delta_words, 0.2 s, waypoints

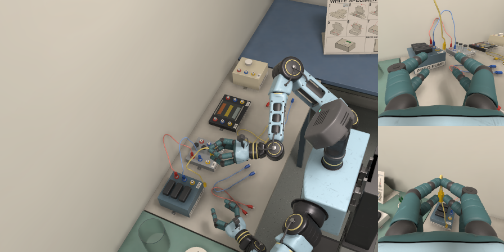R -76 1222 865, -99 9 13, 13 0 99, 0, tips 19 -6 131, 19 6 131, -19 10 130, -19 -11 130. L -74 1507 783, -54 0 84, 84 0 54, 49, tips 19 33 131, 19 -32 131, -19 -32 131, -19 32 131. Base. Camera 1615, -10 77 63, 99 13 0

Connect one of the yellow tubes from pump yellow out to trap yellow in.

R right 0t499533475i500456460m500457464r500542465 L left 6 up 4 away 15 cw 1 tipleft 1 close 13t500494500i500507500m500507499r500493500
